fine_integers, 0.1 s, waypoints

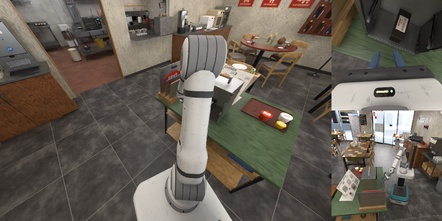R 487 -333 161, 23 -60 -77, -74 -62 26, 38. Base. Head -25 45. Camera -3 116 713, 64 -30 -71, -42 -91 0
48693,-33339,16081,23655,-9774,6392,3802,0,0,0,-4375,7842

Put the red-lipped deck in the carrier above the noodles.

51237,-32845,17145,24373,-5717,5123,3802,-1,1,-4,-4353,7852
